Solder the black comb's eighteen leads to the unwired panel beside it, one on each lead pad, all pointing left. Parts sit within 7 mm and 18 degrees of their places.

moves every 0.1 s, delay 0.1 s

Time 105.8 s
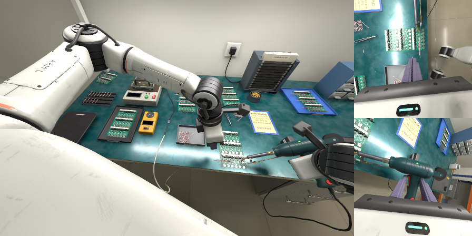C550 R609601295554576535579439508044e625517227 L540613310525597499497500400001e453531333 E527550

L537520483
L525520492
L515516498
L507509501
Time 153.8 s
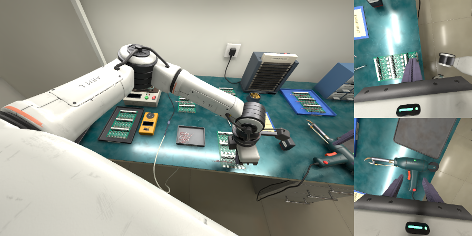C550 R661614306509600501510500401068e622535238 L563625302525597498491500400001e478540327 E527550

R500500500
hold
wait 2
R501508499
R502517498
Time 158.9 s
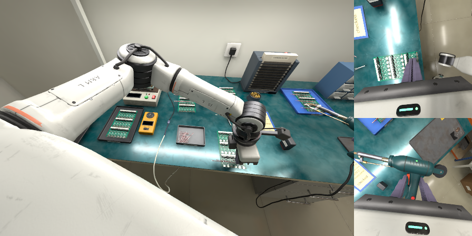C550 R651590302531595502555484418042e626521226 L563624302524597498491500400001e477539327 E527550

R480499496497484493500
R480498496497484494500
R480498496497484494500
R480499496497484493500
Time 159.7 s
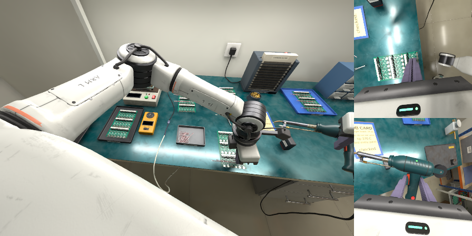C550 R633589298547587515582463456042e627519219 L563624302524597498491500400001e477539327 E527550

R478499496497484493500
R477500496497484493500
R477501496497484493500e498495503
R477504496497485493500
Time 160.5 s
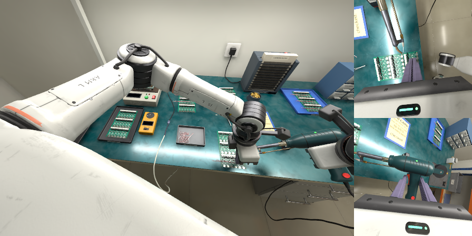C550 R615594295554577533582442501042e627518221 L563624302525597498491500400001e477539327 E527550

R498519500 L500500500
R500510499
hold
hold
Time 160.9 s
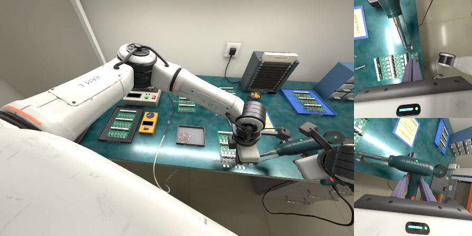C550 R613602295554576536579439508042e627522223 L563624302524597498491500400001e477539327 E527550

hold
hold
hold
hold
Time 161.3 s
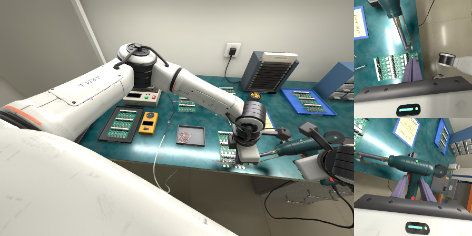C550 R613602295554576536579440508042e627522223 L563624302524597498491500400001e477539327 E527550

hold
hold
hold
hold
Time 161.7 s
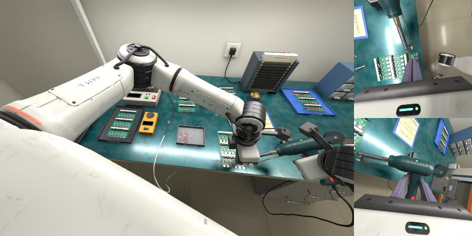C550 R613602295554576536579440508042e627522223 L563624302524597498491500400001e477539327 E527550

R499501500 L501503500
R499503500 L503506499
R499505499 L503507499
R498505499 L501506499
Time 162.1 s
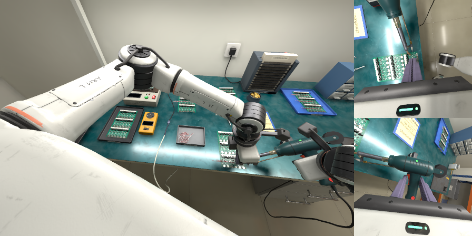C550 R613603295554576536579440508042e627522224 L563625302524597498491500400001e478540326 E527550

R498503500 L500504499
R500502500
hold
hold
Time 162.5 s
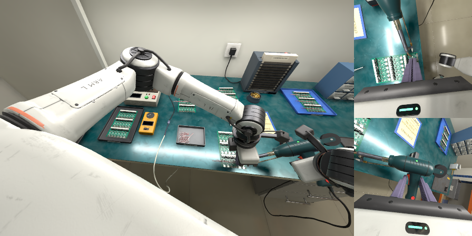C550 R612604295554576536580440508042e627523224 L564627302525597498491500400001e479541326 E527550

hold
hold
hold
hold
hold
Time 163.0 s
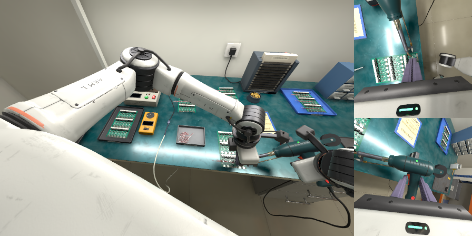C550 R612605295553576536580440508042e627523224 L564627302525597498491500400001e478541326 E527550

hold
hold
hold
hold
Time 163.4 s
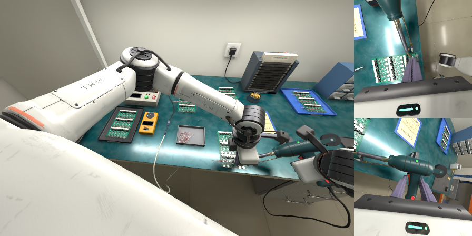C550 R612605295554576536580440508042e627523224 L564627302525597498491500400001e478541326 E527550

hold
hold
R500499500
R503495500
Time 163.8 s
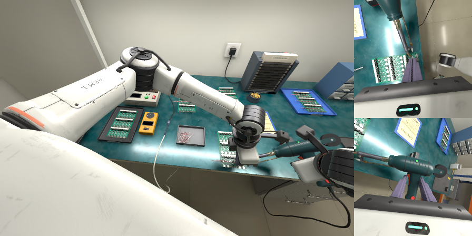C550 R612605295554576536580440508042e627523224 L564627302525597498491500400001e478541326 E527550

R507491499
R511491498
R512493498
R509496499
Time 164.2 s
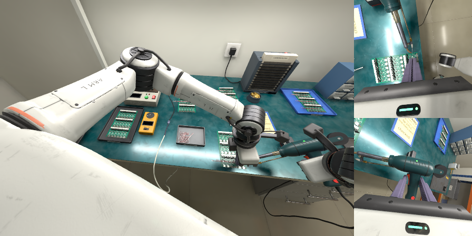C550 R616602294554576536579440508042e628522221 L564627302525597498491500400001e478541326 E527550

hold
hold
hold
hold
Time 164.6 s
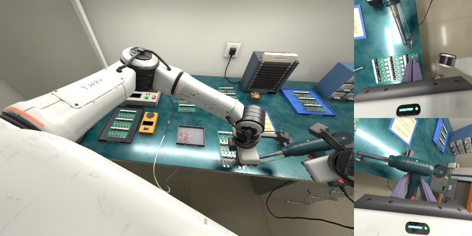C550 R617601294554576536579440508042e628522218 L564627302525597498491500400001e478541326 E527550

hold
hold
hold
hold
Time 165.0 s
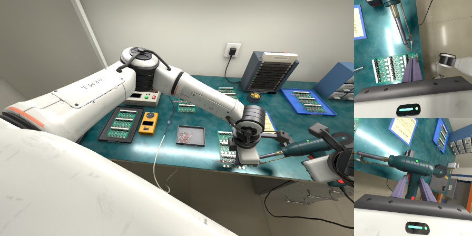C550 R617601294554576536579440508042e628522218 L564627302525597498491500400001e478541326 E527550

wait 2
R500499500501500500508 L500501500500500501510
L500501500500500501507
hold
R500500500500500500508
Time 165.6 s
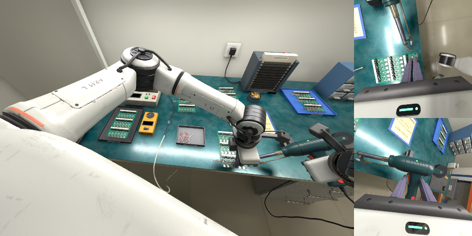C550 R617601294554576537579440508043e628522218 L564627302524597498491500400011e479541326 E527550

hold
R500499500500500500508
L499495500
L496486500
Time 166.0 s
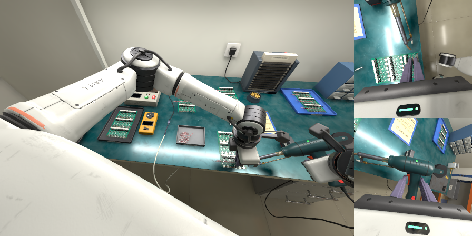C550 R617601294554576536579440508044e628522218 L564627302524597498491500400007e479541326 E527550

R499499500500500500508 L489478503500499500500
L478472507499497499500
L464474515499494498500
L452483525500490498500
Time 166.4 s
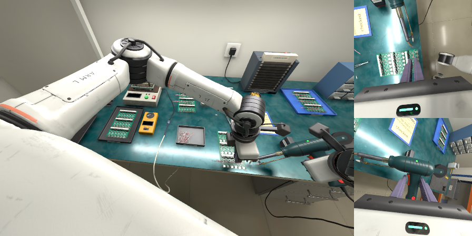C550 R617601294554576536580440508044e628522218 L558618303525597498493500400007e472536329 E527550

L446492531500487498500e439489511
L445497534500485497500
L445499535500485497500
L446500534500485498500
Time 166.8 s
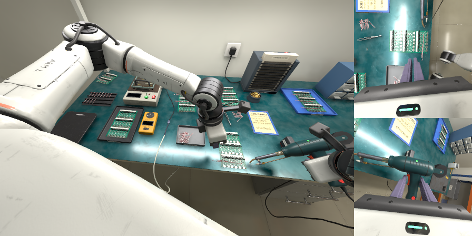C550 R617601294554576536580440508044e628522218 L536613316529595504511500401007e446531333 E527550

L449500533501485498500
L450500533501485497500e444499484
L450501532501485497500
L451501532501485498500
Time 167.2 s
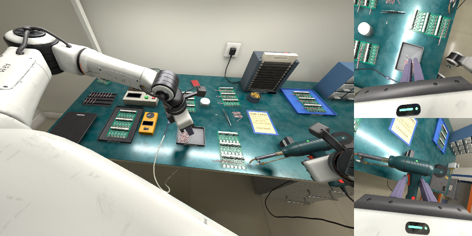C550 R617602294554576536580440508044e628522218 L513613331533594511534500406007e418533328 E527550

L452501531502484498500
L453499532502484498500
L453499531502485498500
L453499531502485497500
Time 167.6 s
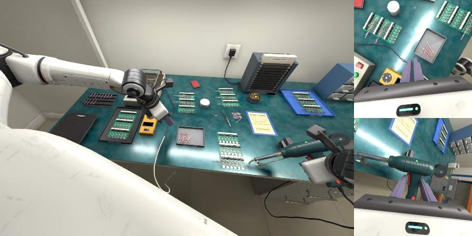C550 R617603294554576536580440508044e628523219 L492615344533592521555500417007e397535317 E527550

L452500531503485497500
L452500531503485498500
L452500531503485499500
L452499532503484498500e483506477
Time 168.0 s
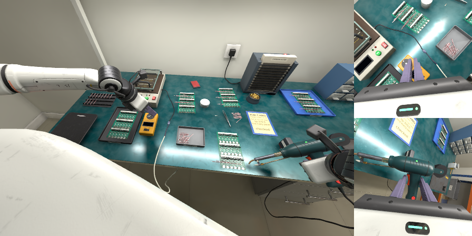C550 R617603294554576536580440508044e628523219 L470614358531590532573500431007e384536304 E527550

L451499532503484498500
L450499532503485499500
R500498500 L449499532503485499500
L447500532503485499500
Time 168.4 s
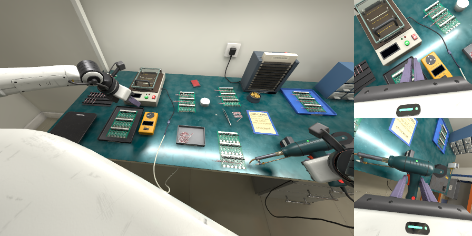C550 R617601294554576536580440508044e628522218 L449612372524587542587500450007e378536294 E527550

L445500534504485499500
L444499535504484499500e498502495
L443500535504485499500e501503499
L443502535504486500500
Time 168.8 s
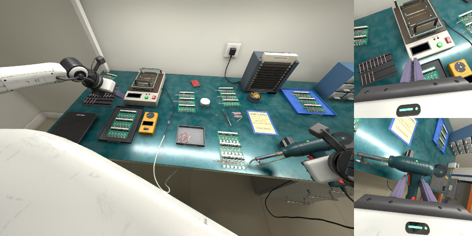C550 R617601294554576536580440508044e628522218 L424612387515585551596500472007e376536290 E527550

L448506532503488500500
L457513526502491500500
L471517518502494500500
L487519508
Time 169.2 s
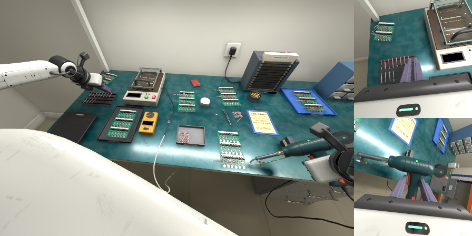C550 R617601294554576536580440508044e628522218 L402615400507583556599499489007e378536294 E527550

L497515502
L500507500
hold
L501501499
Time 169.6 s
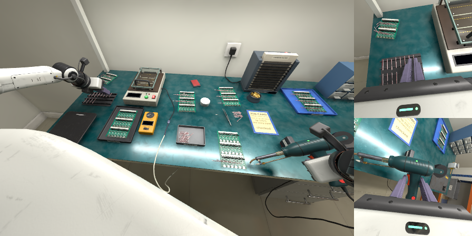C550 R617601294554576536580440508044e628522218 L398620403505582557600500491007e379537296 E527550

hold
hold
hold
R500499500501500500509 L501504503
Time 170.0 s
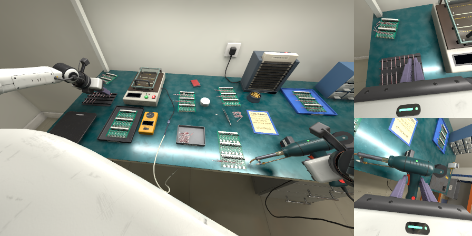C550 R617601294554576536580440508044e628522218 L398621402505582557600500491007e379537296 E527550

L503509506500499501500
L503511507
L501509507
L500505504
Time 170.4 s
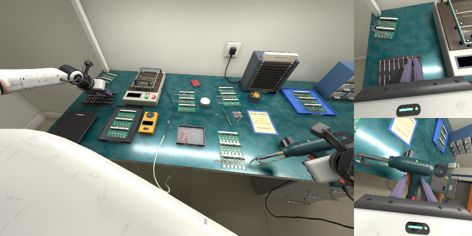C550 R617601294554576537580440508045e628522218 L399624405504582557600501492007e381538299 E527550

hold
hold
L500500500500500500497
hold
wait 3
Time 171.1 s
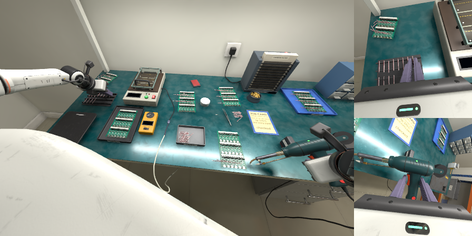C550 R617601294554576537580440508045e628522218 L399625406504582557600501492007e382538300 E527550

hold
L500499499
L500496497
L500492495
L499491494
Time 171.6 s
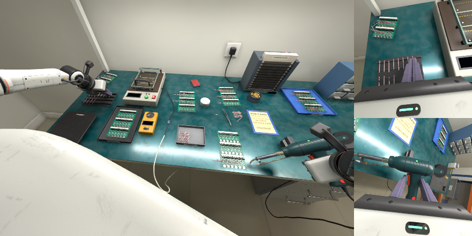C550 R617601294554576537580440508045e628522218 L399625405504582557600501492001e382538300 E527550

L499493495
L500496497
hold
hold
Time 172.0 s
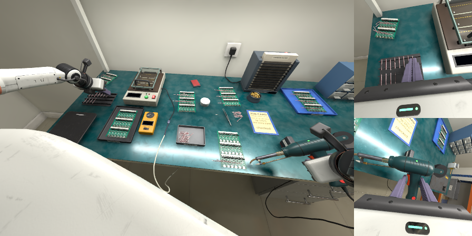C550 R617601294554576537580440508045e628522218 L399622403504582557600501492001e380537297 E527550

hold
R508499502500500499504
R517499505500501500500
R522500506501507503500
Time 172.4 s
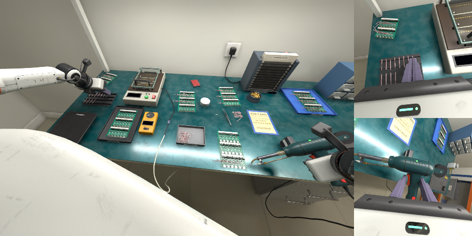C550 R620601295554576536579440508045e629522217 L399622403504582557600501492001e380537297 E527550

R523500505502513506504
R522500505503515507500
R520500504503515507504
R519499504503516507500
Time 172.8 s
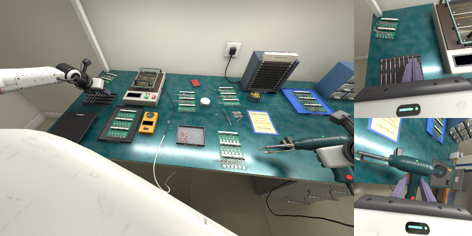C550 R630601297553580528584447491042e629523216 L399621403504582557600501492001e380537297 E527550

R518499504503516507500
R518500504503516507500
R517500504503515507500
R516500504503515507500
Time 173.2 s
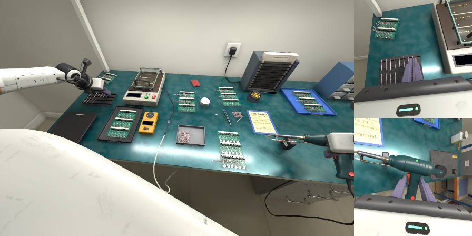C550 R638602299549585518585458468042e629523218 L399621403504582557600501492001e380537297 E527550

R516500504503516507500
R516499504503516507500
R515499504503516507500
R515499504503515507500
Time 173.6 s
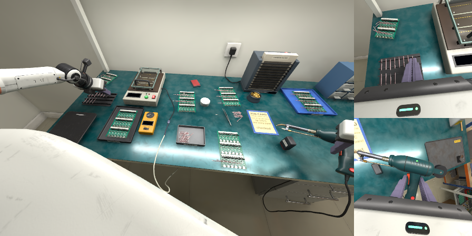C550 R645602300542590510578469446042e628524221 L399621403504582557600501492001e380537297 E527550

R516500504502515507500
R515501504503516507500
R515501504503516506500
R516502504503516506500
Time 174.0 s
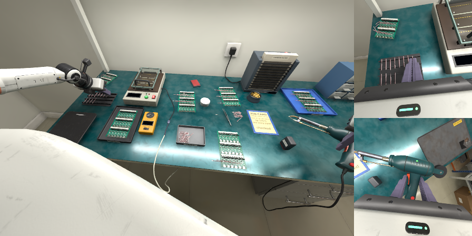C550 R652603302533594504566480427042e627526225 L399622403504582557600501492001e380537297 E527550

R515504505503515507500
R514507505503515507500
R513509505503516507500
R512513504503516506500
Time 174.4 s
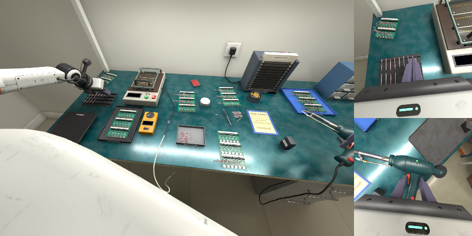C550 R658606304523597501548490413042e625528230 L399621403504582557600501492001e380537297 E527550

R509516503503516506500
R506519502502516507500
R504522502502514507500
R502527501502510504500
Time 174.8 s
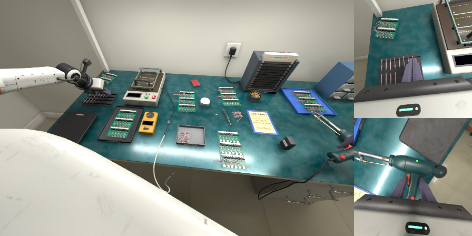C550 R662614305511599500526497403042e622534237 L399621403504582557600501492001e380537297 E527550

R501530500501506502500
R499525500
R500517500
R500508500
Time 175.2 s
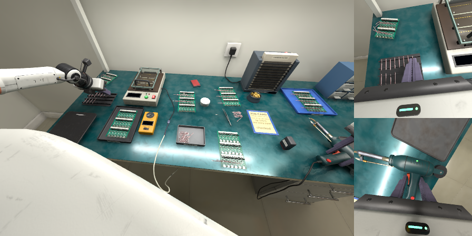C550 R662626305508600500518499402042e620542242 L399622403504582557600501492001e380537297 E527550

hold
hold
hold
R500501500500500500526
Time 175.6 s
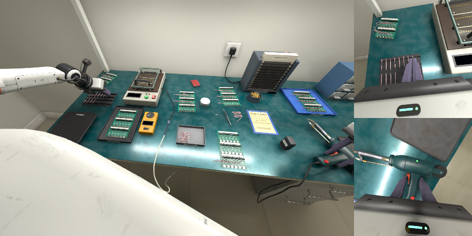C550 R662627306508600500518499402042e619543242 L399622403504582557600501492001e380537297 E527550

hold
hold
hold
R500500500
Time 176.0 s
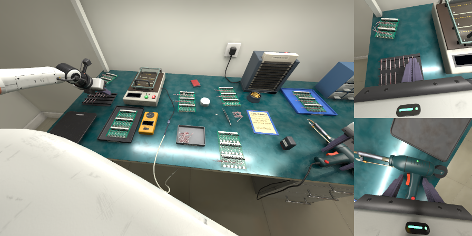C550 R662627306508600500518499402068e619543242 L399622403504582557600501492001e380537297 E527550

hold
hold
hold
hold
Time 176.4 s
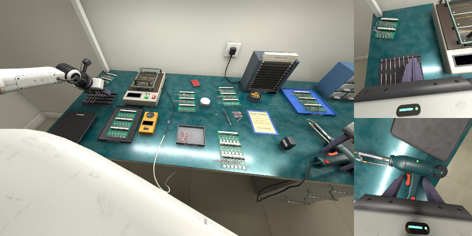C550 R662627306508600500518499402068e619543242 L399622403504582557600501492001e380537297 E527550

hold
hold
hold
R500497500
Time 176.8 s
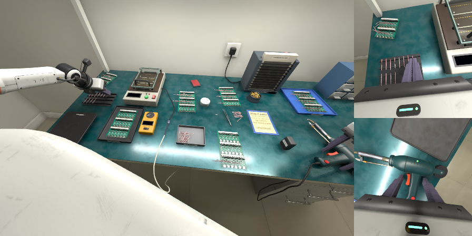C550 R662627306508600500518499402068e619543242 L399621403504582557600501492001e380537297 E527550

R500490500
R500482500
R500475500500502500500
R500473500500504500500
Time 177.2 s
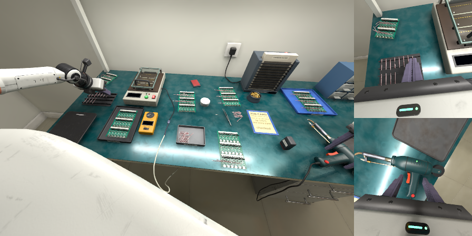C550 R662621306509600500518499402068e620541241 L399621403504582557600501492001e380537297 E527550

R500477500501505500500
R500484500501506501500
R500492500
hold
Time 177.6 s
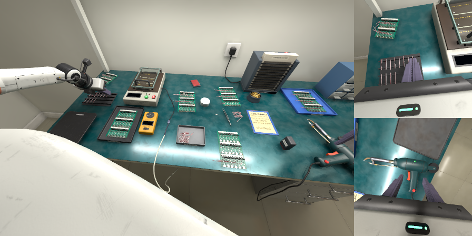C550 R662612306508600501510500401068e622536239 L399621403504582557600501492001e380537297 E527550

hold
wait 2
R501508499
R503517498500501499500
R504524499
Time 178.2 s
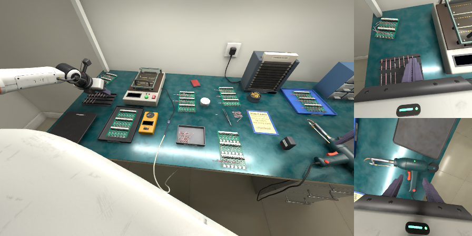C550 R662614306508600501510500401068e621536239 L399622403504582557600501492001e380537297 E527550

R503527500
R502524500
R502518500
R501510500
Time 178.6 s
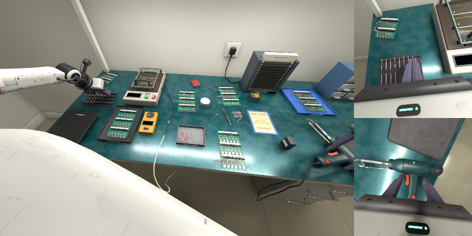C550 R663624305509600501509500400068e620542242 L399622403504582557600501492001e380537297 E527550

hold
hold
R500499500500500500494
hold
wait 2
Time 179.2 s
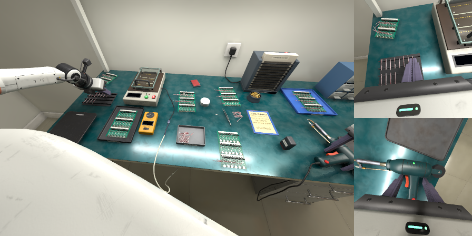C550 R664627305509600501509500400068e619543242 L399621403504582557600501492001e380537297 E527550

R500500500500500500494
hold
R500500500500500500494
hold
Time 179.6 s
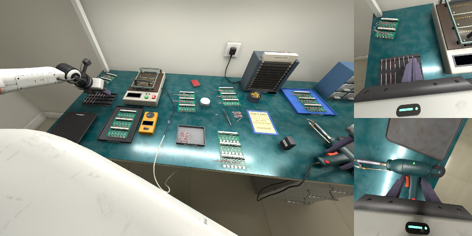C550 R664627305509600501509500400057e619543242 L399621403504582557600501492001e380537297 E527550

R500500500500500500494
hold
R500500500500500500494
hold
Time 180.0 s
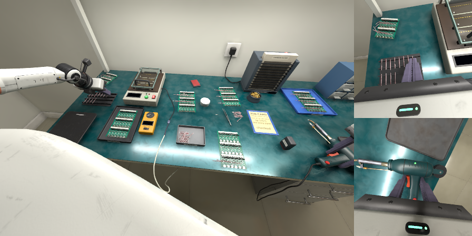C550 R664627305509600501509500400047e619543242 L399621403504582557600501492001e380537297 E527550

R500500500500500500494
hold
R500499500500500500494
R500492500
